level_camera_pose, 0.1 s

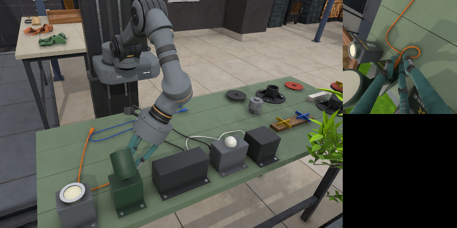R -125 529 486, -51 82 -25, -24 15 96, 27. Base. Camera 1391, 2 55 84, 100 -4 0
R469632372449582475476515596027 B500500500

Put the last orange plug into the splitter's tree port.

R467628379451583473472514595027
